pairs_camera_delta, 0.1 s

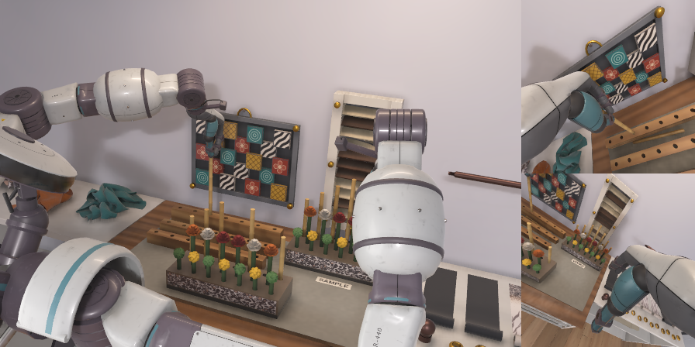R 248 91 1112, -5 93 38, 36 -33 87, 119, tips 21 -14 152, 30 130 154, 6 130 155. L -152 -70 1672, -5 93 38, -29 35 -89, 0, tips 23 -50 151, 30 -67 151, 5 -70 149. Base. Camera 860, 5 -93 -38

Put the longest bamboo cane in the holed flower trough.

R: position x=+0 y=+0 z=+0 | L: position x=+3 y=-41 z=-18 rotation rx=+0.1 ry=+0.0 rz=+0.0 grip=+1 thumb thumb_x=+0 thumb_y=-5 thumb_z=-2 index index_x=+0 index_y=+3 index_z=-1 middle middle_x=+1 middle_y=+3 middle_z=-2 | base forward=+0 left=+0 turn_left=+0.0
